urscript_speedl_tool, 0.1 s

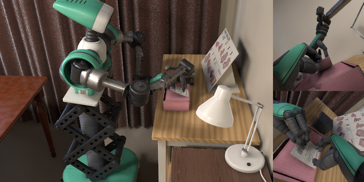R 225 895 1474, 0 100 1, 19 -1 98, 28, tips 15 25 124, 24 69 125, 6 69 125, -10 40 66, -21 39 59. L 159 892 1486, 81 44 -40, -44 89 8, 0, tips 15 -42 124, 23 -53 125, 6 -52 125, -10 -43 56, -22 -42 51. Base. Camera 1798, -3 52 85, 100 5 0

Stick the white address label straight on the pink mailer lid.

speedl(in_tool([0.003, 0.006, 0.046, 0.00, 0.00, 0.00]), a=5) # right
rq_move(179) # right
set_thumb([0.000, 0.000, 0.000]) # right
set_index([0.000, 0.000, 0.000]) # right
set_middle([0.000, 0.000, 0.000]) # right
set_ring([0.000, 0.000, 0.000]) # right
set_little([0.000, 0.000, 0.000]) # right
speedl(in_tool([0.000, 0.000, 0.000, 0.00, 0.00, 0.00]), a=5) # left
rq_move(254) # left
set_thumb([0.000, 0.000, 0.000]) # left
set_index([0.000, 0.000, 0.000]) # left
set_middle([0.000, 0.000, 0.000]) # left
set_ring([0.000, 0.000, 0.000]) # left
set_little([0.000, 0.000, 0.000]) # left
set_base([0.000, 0.000, 0.00])
